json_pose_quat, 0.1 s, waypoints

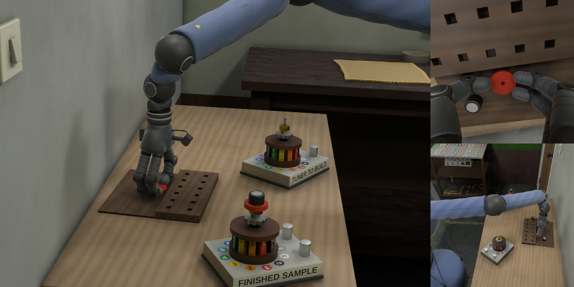R 961 -34 9, 0 0 -100, 34 94 0, 36, tips 0 -30 158, 15 28 160, -15 28 160. Base. Camera 789 1602 718, 2 -94 -33, -100 -3 4
{"arm": {"position": [0.961, -0.034, 0.009], "rotation": [0.002, 0.172, 0.985, 0.001], "gripper": 0.036, "thumb": [0.000, -0.030, 0.158], "index": [0.015, 0.028, 0.160], "middle": [-0.015, 0.028, 0.160]}, "base": [0.000, 0.000, 0.000]}

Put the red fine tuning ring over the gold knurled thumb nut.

{"arm": {"position": [0.961, -0.033, 0.009], "gripper": 0.021, "thumb": [0.000, -0.026, 0.156], "index": [0.015, 0.024, 0.158], "middle": [-0.015, 0.024, 0.159]}, "base": [0.000, 0.001, 0.000]}
